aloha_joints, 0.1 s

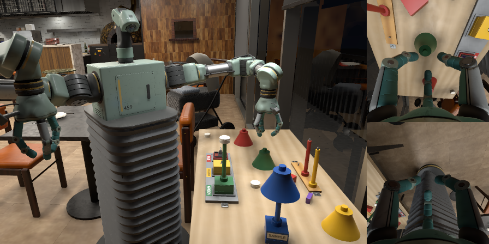R joints 126 73 -102 120 -118 131 -7, 354 -379 289, 0 0 -100, -99 -13 0, 33, tips 0 -25 147, 21 13 147, -21 12 147. L joints 107 75 -105 111 -120 107 -91, 406 425 162, 0 -1 -100, -3 -100 1, 46, tips 0 31 146, 26 -16 147, -27 -15 147. Torso joints 331. Base. Camera 1052 -424 559, -78 53 -32, 57 82 -3
[1.860, 1.315, -1.839, 1.939, -2.092, 1.874, -1.582, 0.32, 0.000, 0.031, 0.146, 0.026, -0.016, 0.147, -0.027, -0.015, 0.147, 2.199, 1.282, -1.781, 2.094, -2.056, 2.292, -0.126, 0.23, 0.000, -0.025, 0.147, 0.021, 0.013, 0.147, -0.021, 0.012, 0.147, 0.331, 0.000, 0.000, 0.000]

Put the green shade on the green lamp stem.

[1.796, 1.342, -1.856, 1.924, -2.105, 1.792, -1.584, 0.32, 0.000, 0.031, 0.146, 0.026, -0.016, 0.146, -0.027, -0.015, 0.147, 2.199, 1.282, -1.781, 2.093, -2.056, 2.292, -0.127, 0.23, 0.000, -0.025, 0.147, 0.021, 0.013, 0.147, -0.021, 0.012, 0.147, 0.331, 0.000, 0.000, 0.000]
